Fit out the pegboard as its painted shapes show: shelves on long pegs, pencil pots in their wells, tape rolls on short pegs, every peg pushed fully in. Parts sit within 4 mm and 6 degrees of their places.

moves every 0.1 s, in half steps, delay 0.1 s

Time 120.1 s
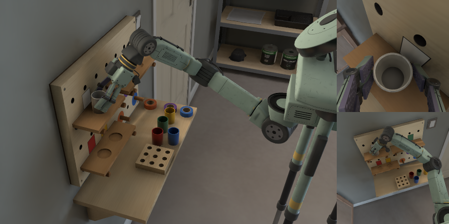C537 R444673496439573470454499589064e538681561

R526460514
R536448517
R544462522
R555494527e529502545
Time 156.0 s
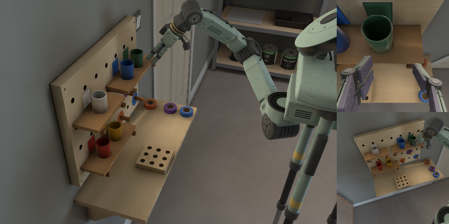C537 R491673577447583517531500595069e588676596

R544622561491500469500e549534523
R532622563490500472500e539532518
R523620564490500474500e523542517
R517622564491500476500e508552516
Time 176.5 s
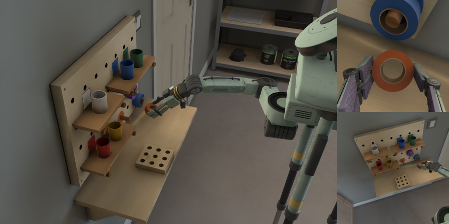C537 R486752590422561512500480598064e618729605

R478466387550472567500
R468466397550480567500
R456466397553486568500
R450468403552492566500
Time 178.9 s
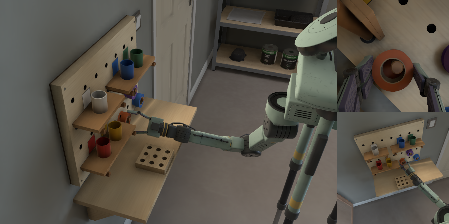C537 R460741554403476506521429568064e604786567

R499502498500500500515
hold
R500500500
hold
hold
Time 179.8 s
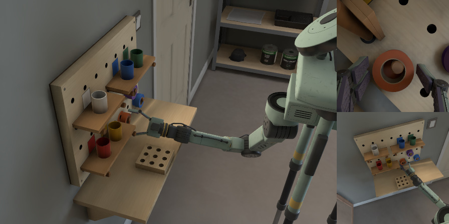C537 R461741554403476506521429568079e604787567

R542500487
R550498486497500497500
R550492490482504481500
R547486495467506461500
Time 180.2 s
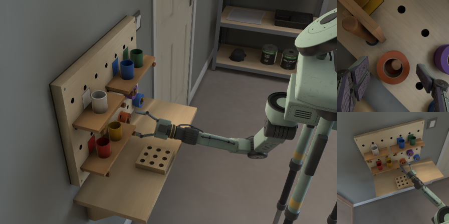C537 R470741551403478506520431569079e611788566

R549476495449512448500e467424591
R551472494440518441500e426424578
R552466490436524441500e389406575
R552460490434532443500e362396559
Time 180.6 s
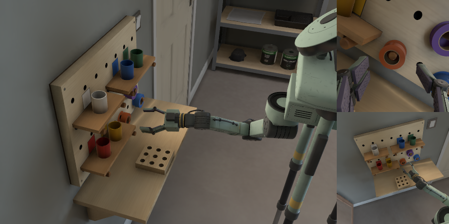C537 R480736551403520517506455589079e606774582

R552450490436542449500e343392532
R551446488439544454500e363380522
R551442488454536474500e419382530
R548442491473524491500e469400533
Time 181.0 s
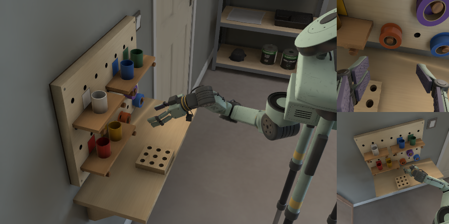C537 R490728548420556523520489597079e578752591

R528466496489512500500e495444521
hold
R498500501
R498498501498500501500
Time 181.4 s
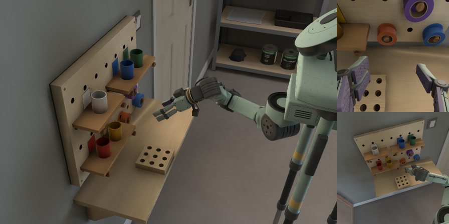C537 R497720547425562524531499595079e575739595

hold
hold
hold
hold
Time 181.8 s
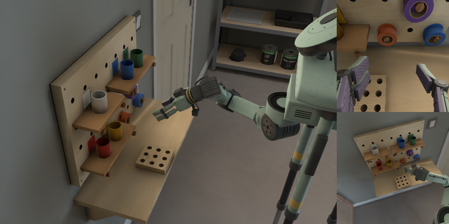C537 R497720547425562524531500595079e575739595

hold
hold
hold
hold
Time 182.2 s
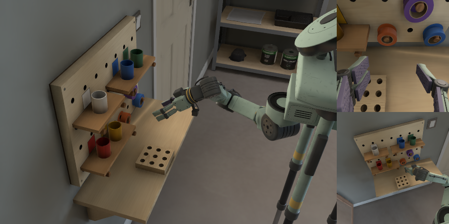C537 R496720547425562524531500595079e575739595

hold
hold
hold
hold
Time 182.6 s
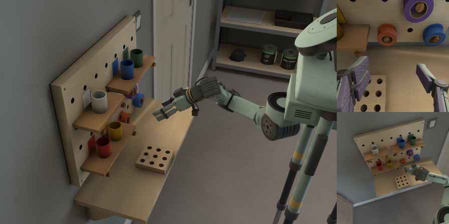C537 R496720547425562524531500595079e575739595

done
